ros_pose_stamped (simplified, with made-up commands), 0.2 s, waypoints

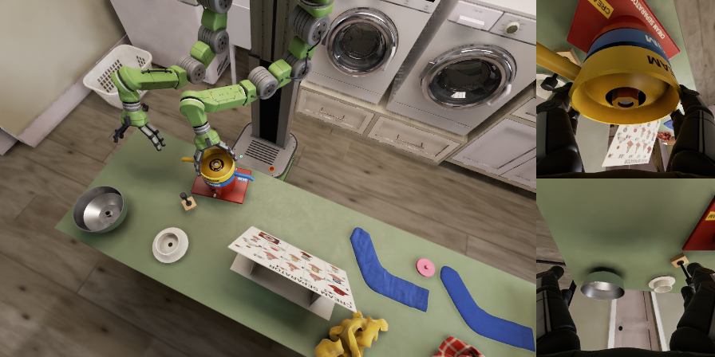R 662 -266 189, 45 10 -89, -23 97 0, 126, tips 19 -90 137, 18 89 137, -18 89 137, -18 -89 137. L 605 50 175, 29 38 -88, -78 62 1, 126, tips 19 75 145, 18 -76 145, -18 -76 145, -18 76 145. Base. Camera 981 417 1080, -40 -15 -90, -41 91 3
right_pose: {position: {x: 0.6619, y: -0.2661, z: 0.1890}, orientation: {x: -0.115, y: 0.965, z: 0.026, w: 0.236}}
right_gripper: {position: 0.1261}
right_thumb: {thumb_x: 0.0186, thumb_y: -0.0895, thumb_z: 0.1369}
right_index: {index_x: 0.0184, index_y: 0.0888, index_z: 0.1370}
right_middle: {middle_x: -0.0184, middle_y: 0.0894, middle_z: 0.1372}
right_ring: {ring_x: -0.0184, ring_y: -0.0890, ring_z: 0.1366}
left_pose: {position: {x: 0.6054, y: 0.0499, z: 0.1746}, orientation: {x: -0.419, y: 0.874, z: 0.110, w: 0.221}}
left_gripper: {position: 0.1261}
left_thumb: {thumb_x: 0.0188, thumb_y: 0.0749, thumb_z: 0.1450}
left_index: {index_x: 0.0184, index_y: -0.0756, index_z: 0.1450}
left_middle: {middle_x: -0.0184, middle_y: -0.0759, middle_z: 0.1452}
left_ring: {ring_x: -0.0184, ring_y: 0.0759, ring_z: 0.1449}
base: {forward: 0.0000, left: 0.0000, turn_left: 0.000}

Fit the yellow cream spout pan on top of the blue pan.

right_pose: {position: {x: 0.6617, y: -0.2663, z: 0.1891}, orientation: {x: -0.115, y: 0.965, z: 0.026, w: 0.236}}
right_thumb: {thumb_x: 0.0186, thumb_y: -0.0897, thumb_z: 0.1368}
right_index: {index_x: 0.0184, index_y: 0.0896, index_z: 0.1375}
right_middle: {middle_x: -0.0184, middle_y: 0.0897, middle_z: 0.1371}
right_ring: {ring_x: -0.0184, ring_y: -0.0894, ring_z: 0.1366}
left_pose: {position: {x: 0.6052, y: 0.0493, z: 0.1669}, orientation: {x: -0.419, y: 0.874, z: 0.109, w: 0.221}}
left_gripper: {position: 0.1191}
left_thumb: {thumb_x: 0.0185, thumb_y: 0.0636, thumb_z: 0.1486}
left_index: {index_x: 0.0184, index_y: -0.0615, index_z: 0.1501}
left_middle: {middle_x: -0.0184, middle_y: -0.0593, middle_z: 0.1504}
left_ring: {ring_x: -0.0184, ring_y: 0.0572, ring_z: 0.1504}
